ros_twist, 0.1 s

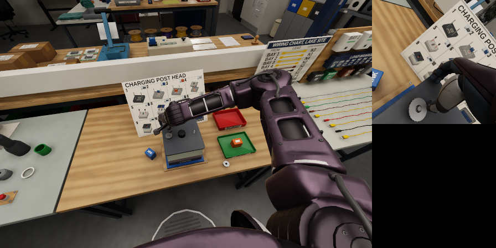R 505 -11 156, 0 0 -100, 94 34 0, 38, tips 5 15 104, 20 66 105, 5 66 105, -9 33 55, -18 33 50. Base. Head -13 52. Camera 126 -21 652, 61 -13 -78, -22 -98 0

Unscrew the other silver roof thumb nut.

twist: {linear: {x: -0.039, y: 0.032, z: 0.005}, angular: {x: -0.02, y: 0.00, z: -0.03}}
gripper: {position: 0.034}
thumb: {thumb_x: 0.027, thumb_y: 0.015, thumb_z: 0.005}
index: {index_x: 0.000, index_y: 0.000, index_z: 0.000}
middle: {middle_x: 0.000, middle_y: 0.000, middle_z: 0.000}
ring: {ring_x: 0.000, ring_y: 0.000, ring_z: 0.000}
little: {little_x: 0.000, little_y: 0.000, little_z: 0.000}
cmd_vel: {linear: {x: 0.000, y: 0.000}, angular: {z: 0.00}}
head: {pan: 0.00, tilt: 0.00}
